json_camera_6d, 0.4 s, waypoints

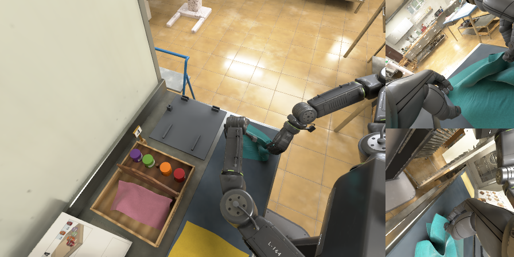R 354 90 876, -25 39 89, -42 78 -46, 0, tips 14 39 101, 17 50 105, 3 46 104, -11 43 102, -23 45 92. L 226 17 919, 4 53 85, -50 74 -45, 35, tips 12 -15 104, 18 -63 105, 3 -63 105, -11 -64 102, -23 -65 92. Base. Camera 857, -3 -52 -85
{"right": {"position": [0.354, 0.090, 0.876], "rotation": [0.873, 0.486, 0.033, -0.419, 0.784, -0.458], "gripper": 0.000, "thumb": [0.014, 0.039, 0.101], "index": [0.017, 0.050, 0.105], "middle": [0.003, 0.046, 0.104], "ring": [-0.011, 0.043, 0.102], "little": [-0.023, 0.045, 0.092]}, "left": {"position": [0.226, 0.017, 0.919], "rotation": [0.865, 0.407, -0.293, -0.500, 0.742, -0.447], "gripper": 0.035, "thumb": [0.012, -0.015, 0.104], "index": [0.018, -0.063, 0.105], "middle": [0.003, -0.063, 0.105], "ring": [-0.011, -0.064, 0.102], "little": [-0.023, -0.065, 0.092]}, "base": [0.000, 0.000, 0.000]}

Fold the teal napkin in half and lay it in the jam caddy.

{"right": {"position": [0.354, 0.090, 0.877], "rotation": [0.873, 0.486, 0.033, -0.419, 0.784, -0.458], "gripper": 0.000, "thumb": [0.014, 0.047, 0.098], "index": [0.017, 0.040, 0.102], "middle": [0.003, 0.044, 0.103], "ring": [-0.011, 0.044, 0.102], "little": [-0.023, 0.045, 0.092]}, "left": {"position": [0.226, 0.016, 0.917], "rotation": [0.854, 0.423, -0.304, -0.520, 0.732, -0.441], "gripper": 0.036, "thumb": [0.012, -0.015, 0.104], "index": [0.018, -0.063, 0.105], "middle": [0.003, -0.063, 0.105], "ring": [-0.011, -0.064, 0.102], "little": [-0.023, -0.065, 0.092]}, "base": [0.000, 0.000, 0.000]}
